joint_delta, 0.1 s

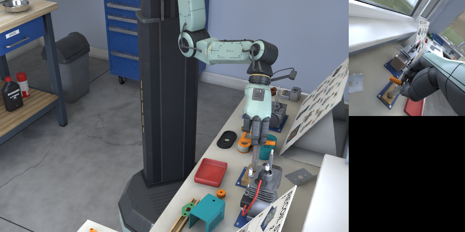R joints -18 3 106 -29 -83 47, 578 69 151, 4 -1 -100, 84 -54 4, 11, tips 20 40 149, 31 69 150, 8 71 150, -13 52 68. Torso joints 789. Camera 1486 -505 887, -80 27 -53, 31 95 0

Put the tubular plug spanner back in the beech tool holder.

R500499495500505502489t500519494i499492497m499488495r500499500
